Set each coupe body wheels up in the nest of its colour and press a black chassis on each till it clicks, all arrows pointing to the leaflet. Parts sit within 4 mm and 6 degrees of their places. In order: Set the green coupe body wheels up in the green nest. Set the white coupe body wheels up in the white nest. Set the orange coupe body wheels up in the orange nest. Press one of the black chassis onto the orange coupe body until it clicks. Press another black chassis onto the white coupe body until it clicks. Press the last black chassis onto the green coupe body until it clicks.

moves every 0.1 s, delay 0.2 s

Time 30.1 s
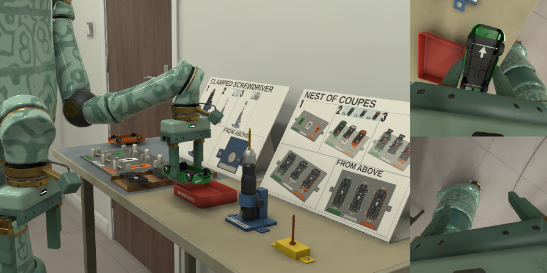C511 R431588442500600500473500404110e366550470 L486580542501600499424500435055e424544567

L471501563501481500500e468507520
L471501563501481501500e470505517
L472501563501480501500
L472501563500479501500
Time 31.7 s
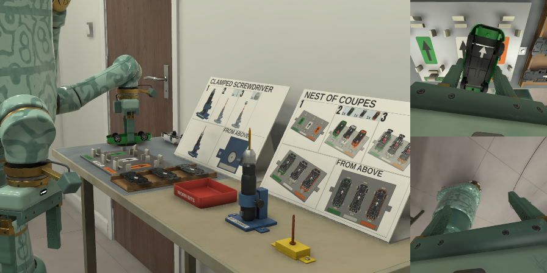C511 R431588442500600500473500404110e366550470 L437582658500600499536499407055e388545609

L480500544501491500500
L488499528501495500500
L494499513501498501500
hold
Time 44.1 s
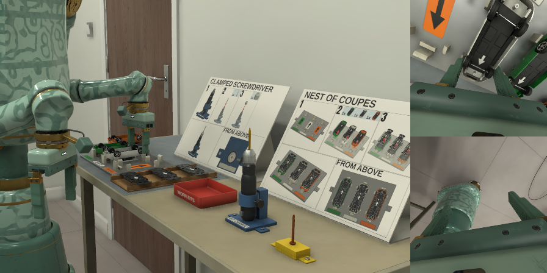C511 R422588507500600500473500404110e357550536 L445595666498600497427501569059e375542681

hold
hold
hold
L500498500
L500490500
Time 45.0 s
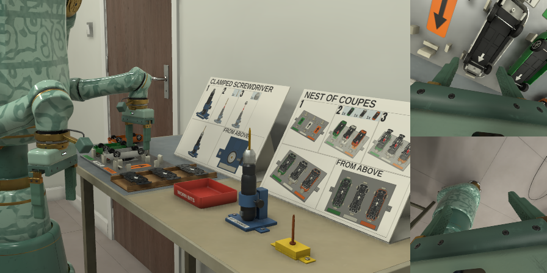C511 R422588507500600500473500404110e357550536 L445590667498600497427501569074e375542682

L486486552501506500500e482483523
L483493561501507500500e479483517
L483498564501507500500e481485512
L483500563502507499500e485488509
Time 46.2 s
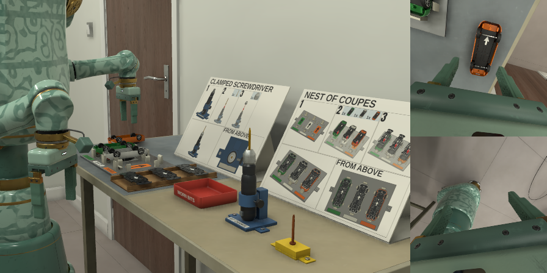C511 R422588507500600500473500404110e357550536 L430580729501600499444501583074e365528698

hold
L497511499
L495522498
L494531497501499501500e503514484
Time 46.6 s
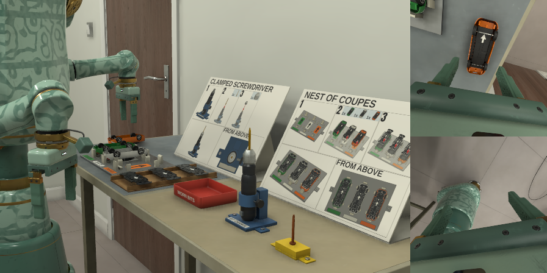C511 R422588507500600500473500404110e357550536 L429580730501600500444500583074e365529697

L496536498e505514483
L498529499e505510488
L499518500500500500476
L499508500
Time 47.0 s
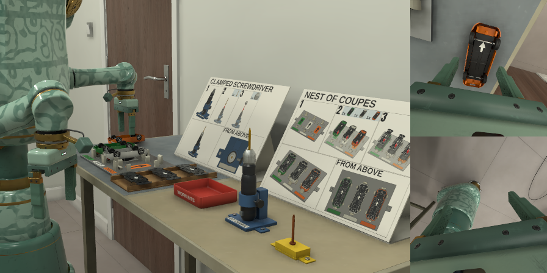C511 R422588507500600500473500404110e357550536 L427593729500600500443499582074e366533692

hold
hold
hold
hold
L499492500
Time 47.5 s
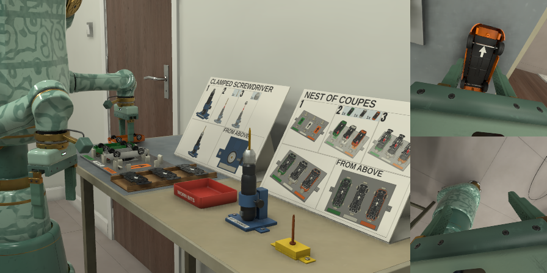C511 R422588507500600500473500404110e357550536 L427597729500600500443500582055e367534690

L500481499500499500500
L503467494500493500500
L506459486500486500500e495494506
L511465476500476500500e498497503
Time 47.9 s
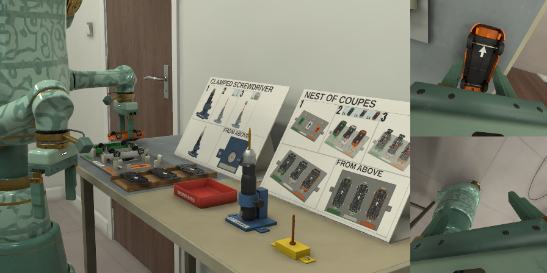C511 R422588507500600500473500404110e357550536 L427592729500600500441500581055e366533691

L515475469500467500500e502499502
L516482465499463499500e504501501
L517487464499463499500e506502502
L517490463499463500500e509502503
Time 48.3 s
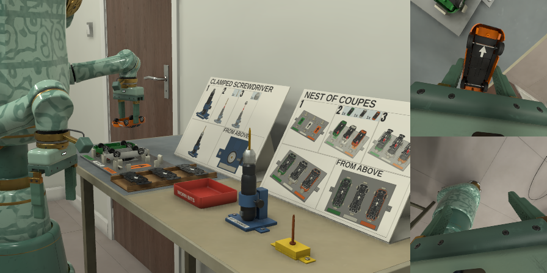C511 R422588507500600500473500404110e357550536 L433577716500600501411500545055e365532693

L517492464499463500500e512502504
L517493464499463499500e513502505
L517493464500463499500e515501507
L516493465500463500500e517500508
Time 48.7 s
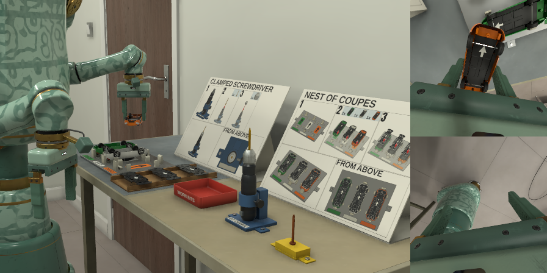C511 R422588507500600500473500404110e357550536 L439574702500600501400500496055e368532694

L515494466499463500500e519499508
L514496466499463499500e519500507
L512497466499463499500e519502505
L510499466499463499500e520503502
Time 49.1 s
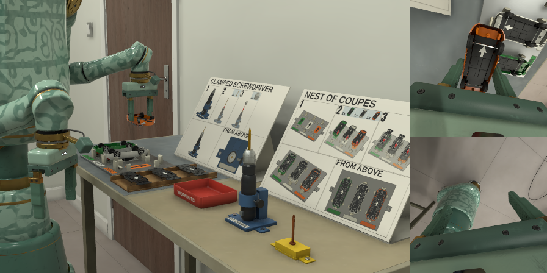C511 R422588507500600500473500404110e357550536 L446572686500600501418500443055e375533697

L509501464499463499500e520504499
L508503463499463500500e520507494
L507505463499463500500e522504497
L505509460499463499500e521504496
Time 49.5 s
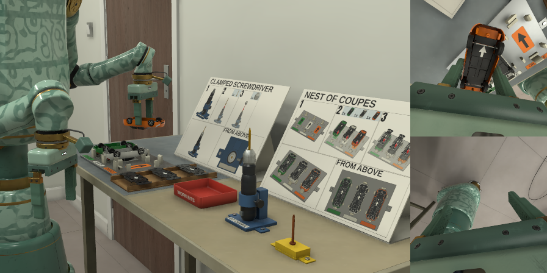C511 R422588507500600500473500404110e357550536 L451572669500600501468501405055e386535697

L502512458499463499500e516511484
L500514455499464500500e510519470
L499516454499466500500e506521462
L500513463500475499500e502516467
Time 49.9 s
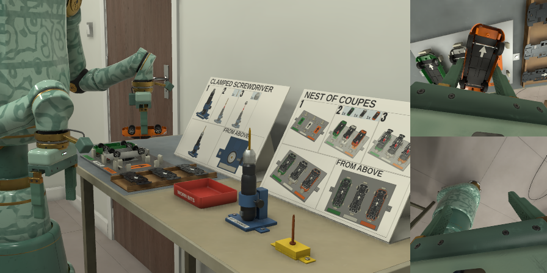C511 R422588507500600500473500404110e357550536 L452578650500600501523501403055e394540689

L500508475500484499500
L499504488
L499501497499498500500
hold
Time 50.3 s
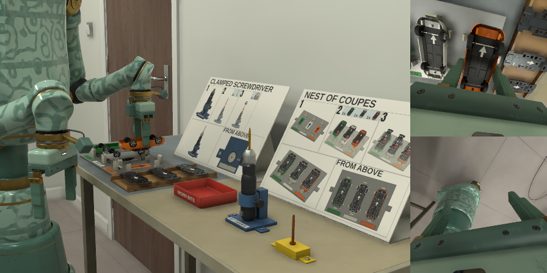C511 R422588507500600500473500404110e357550536 L451582638500600501548501412055e394545679

hold
hold
hold
L500499501
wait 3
L495506502500499500500
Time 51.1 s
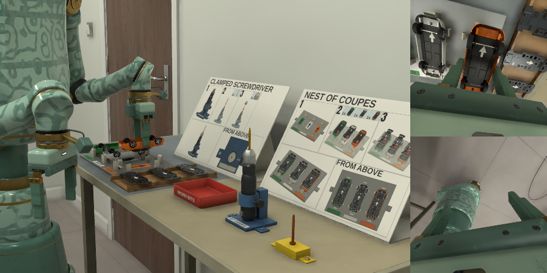C511 R422588507500600500473500404110e357550536 L451582638500600500549500413055e394545679

L492513503
L492518503500499500500
L494520502500499500500
L496517501
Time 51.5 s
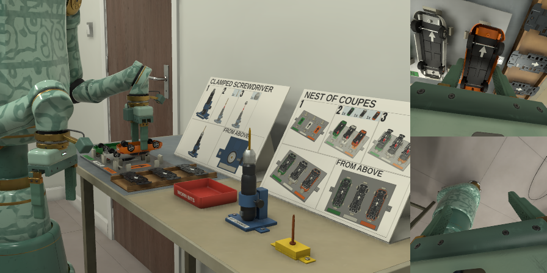C511 R422588507500600500473500404110e357550536 L449587639500600500550500413055e390544680

L499513500
L500512500
L500510500
L499505500
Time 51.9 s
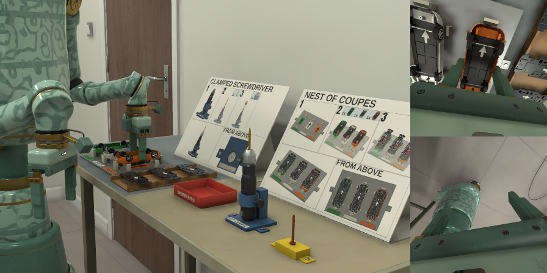C511 R422588507500600500473500404110e357550536 L448595640500600500550500414055e389544681

hold
hold
L499503500500500500519
hold
hold
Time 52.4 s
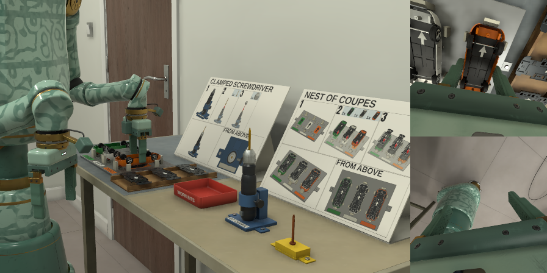C511 R422588507500600500473500404110e357550536 L448595640500600500550500414055e389544681

hold
L500494500
L500485499
L500477497500502500494
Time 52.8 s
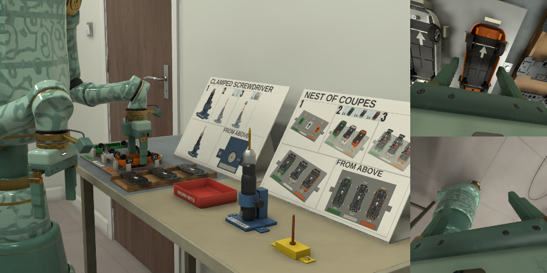C511 R422588507500600500473500404110e357550536 L448596640500600500550500414074e389544681

L500471493500505500500
L501473487500513501500
L502481479501526501500
L502489475501534500500
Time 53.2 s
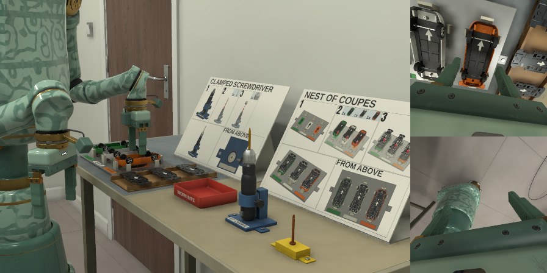C511 R422588507500600500473500404110e357550536 L448585637500600500545500411068e392545679

L502494474500535500500e520502493
L501497474500535501500e519502490
L501498474500536501500e519501490
L502499473500536501500e519501489
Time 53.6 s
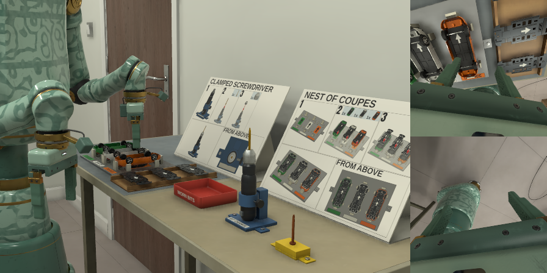C511 R422588507500600500473500404110e357550536 L449581628500600501503501400068e399545677

L502500472499535500500e519501486
L502500470499535500500e518501484
L502501467500535500500e519501480
L502501468500530500500e517500479
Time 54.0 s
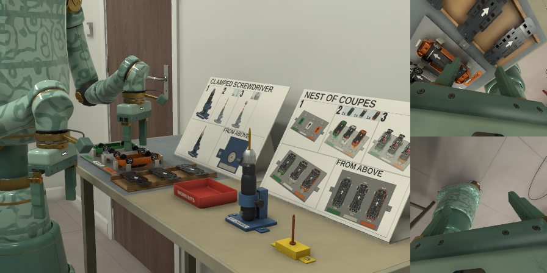C511 R422588507500600500473500404110e357550536 L449581614500600500444500417068e410546669

L501500474500522500500
L500500484499513500500
L500500493499505500500
hold
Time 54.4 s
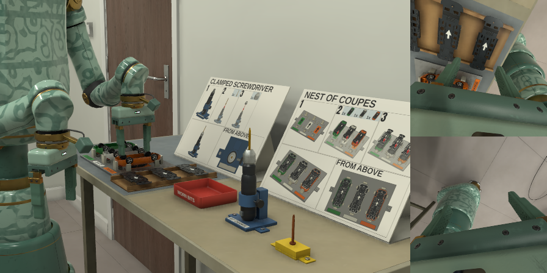C511 R422588507500600500473500404110e357550536 L450581601500600501415501447068e416546662

L500499500500500500500
hold
hold
L501511498
L502523496
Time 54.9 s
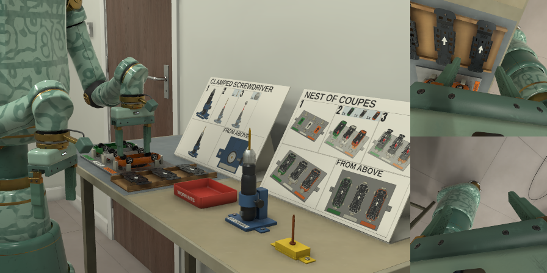C511 R422588507500600500473500404110e357550536 L450581601500600501414500449068e416546661

L502531496
L501534496
L500527498
L500516500499501500500
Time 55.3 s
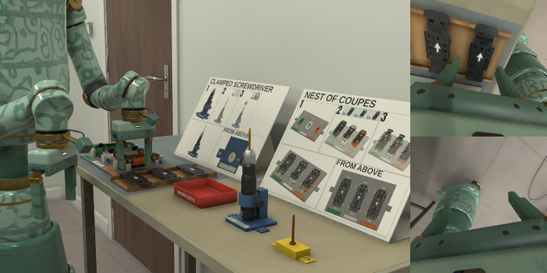C511 R422588507500600500473500404110e357550536 L451594599500600501414500449068e415546661

L500507500
L500502500500500500476
hold
hold
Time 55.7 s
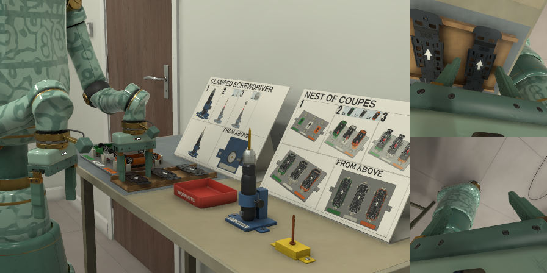C511 R422588507500600500473500404110e357550536 L451599599500600500414500450068e415546662

hold
hold
L500499500500500500495
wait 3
L500490500
L500480501500498500500
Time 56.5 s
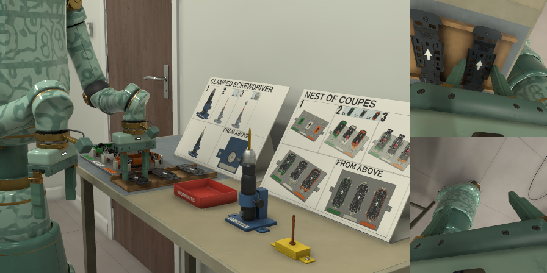C511 R422588507500600500473500404110e357550536 L451598598500600500414500450049e415546661

L502476504500487500500
L504476507500475500500
L505482510500468500500
L507488512500465500500
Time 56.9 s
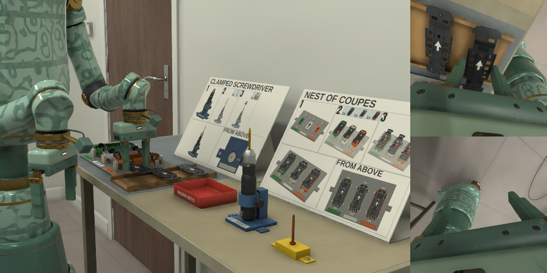C511 R422588507500600500473500404110e357550536 L452589600500600500425500433049e413547660

L508493513501463500500e485505489
L508495513501463500500
L508496514500462500500
L509497516500462499500
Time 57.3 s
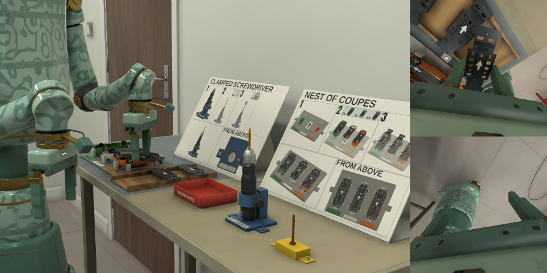C511 R422588507500600500473500404110e357550536 L455585606499600500472500404049e407548656

L511498518501463499500
L512499519501464500500
L511500518500470500500
L509501516500478499500
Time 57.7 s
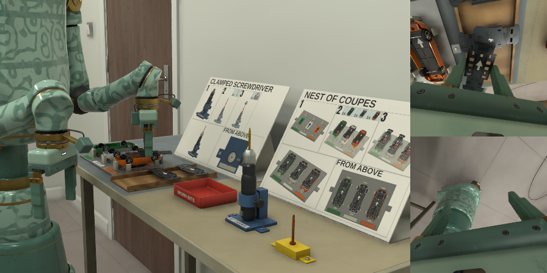C511 R422588507500600500473500404110e357550536 L460584612500600500522500403049e403549652

L506500510500488499500
L502500503500496500500
hold
hold
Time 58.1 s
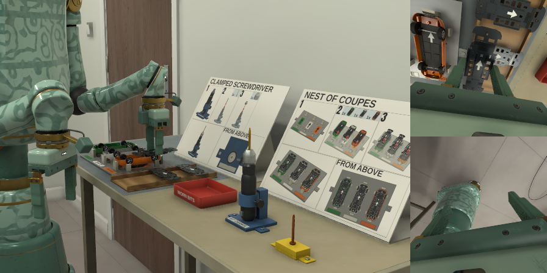C511 R422588507500600500473500404110e357550536 L463584618500600500549500413049e401549650

hold
hold
L494500507e495500508
L488500517e487501515
L478502532e476501524
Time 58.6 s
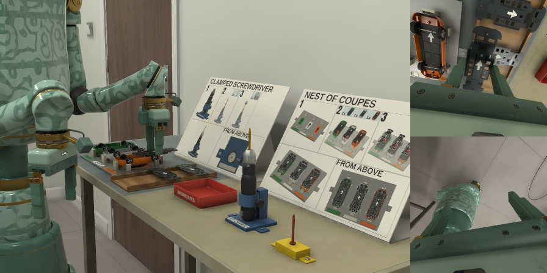C511 R422588507500600500473500404110e357550536 L463584618500600500549500413049e401549650

L471504542500499501500e468498534
L471506541
L477508533500500501500
L487511519
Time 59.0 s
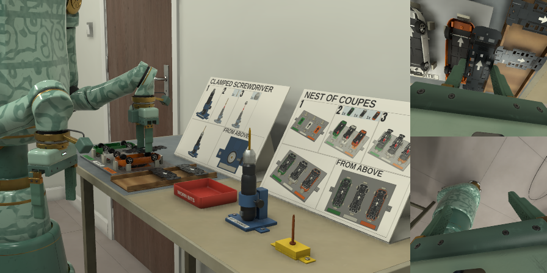C511 R422588507500600500473500404110e357550536 L451586635500600499550500413049e388548665

L496512507
L499511501
L500509499
hold
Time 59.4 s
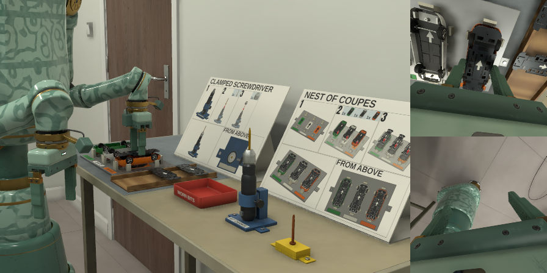C511 R422588507500600500473500404110e357550536 L448591640499600499549500413049e384547671

L500502500
hold
hold
L500502500500500500510
hold
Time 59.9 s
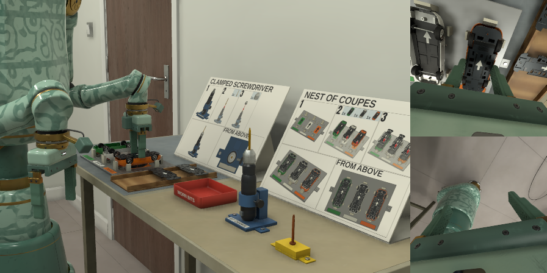C511 R422588507500600500473500404110e357550536 L448592640499600499549500413049e384547672

hold
L500499500
L500495500
L500489500
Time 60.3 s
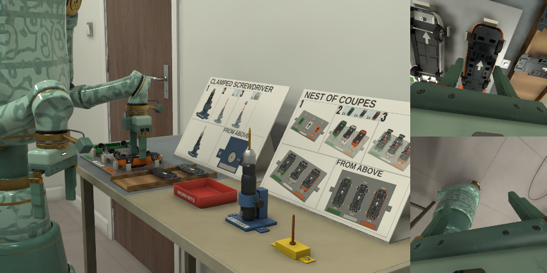C511 R422588507500600500473500404110e357550536 L448592640499600499549500413059e384547672

L500489500500500500461
hold
hold
L500499500
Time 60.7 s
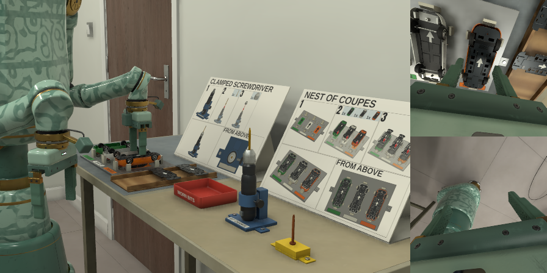C511 R422588507500600500473500404110e357550536 L448589640499600499549500413044e384547671

L500502500
L500508500
L499510500
L499509500
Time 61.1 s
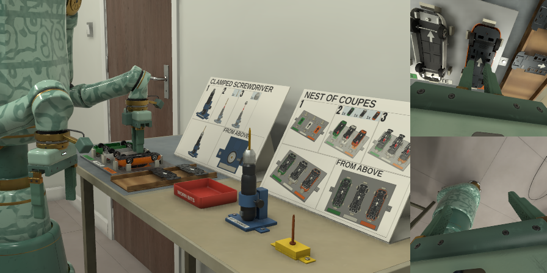C511 R422588507500600500473500404110e357550536 L448589640499600499549500413020e384547671

L500508500
L500511500500500501500
L499512500
hold
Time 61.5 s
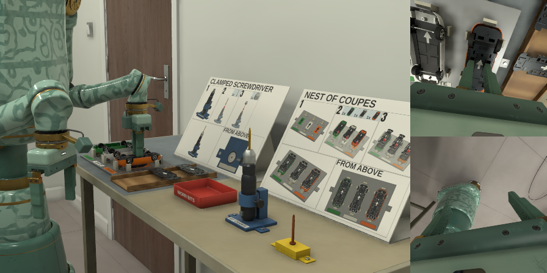C511 R422588507500600500473500404110e357550536 L448591640500600499549500413020e384547672

hold
L500501500
L500490499500502501540
L505478494500511500540
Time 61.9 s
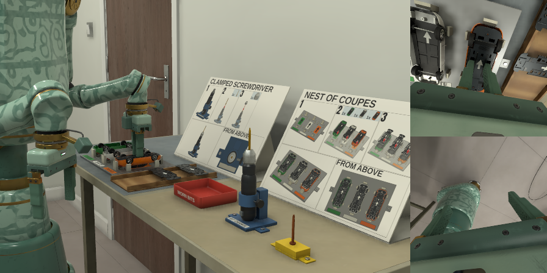C511 R422588507500600500473500404110e357550536 L448592640499600500549500413020e384547672

L509473488500521500540
L513480483500530500515
L516488481500536500500e535497511
L516493480500539500500e545490527
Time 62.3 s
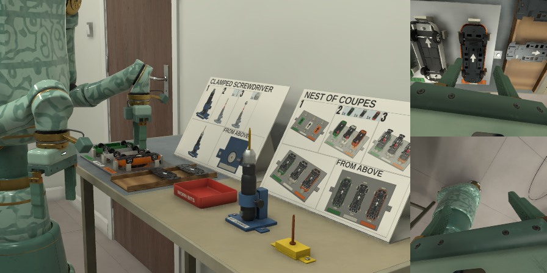C511 R422588507500600500473500404110e357550536 L451583636499600500528500404068e388548669

L515496481500539500500e542490520
L516498480500538500500e533494502
L518499477499539500500e527497490
L519500475499539500500e526497485
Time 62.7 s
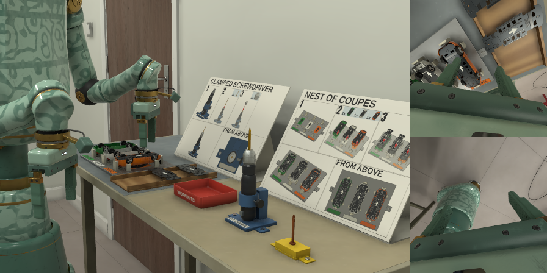C511 R422588507500600500473500404110e357550536 L459580626500600501463501407068e409545674

L520500474499537500500e525497483
L519500476499530500500
L515500481500522499500
L508500489500512499500
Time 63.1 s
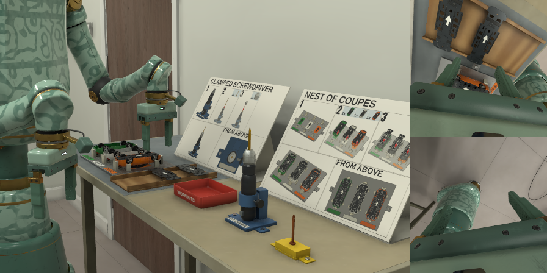C511 R422588507500600500473500404110e357550536 L467581615499600500420500440068e420543667

L502500497
hold
hold
L501511498
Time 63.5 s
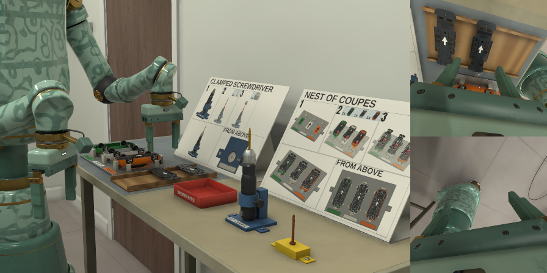C511 R422588507500600500473500404110e357550536 L469581612500600501414500449067e423543665

L501523496
L501532495
L501536496
L501528498499500500500
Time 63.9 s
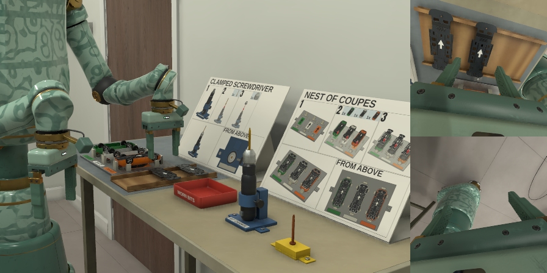C511 R422588507500600500473500404110e357550536 L470588611500600501414500449067e422543664

L500516499
L499507500
L499501500500500500476
hold
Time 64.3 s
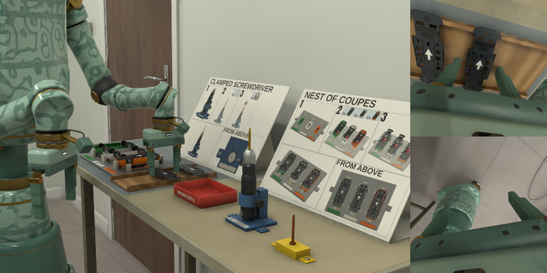C511 R422588507500600500473500404110e357550536 L470598610500600500414500449067e421544663

hold
hold
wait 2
L500490500
L499479501500498500500
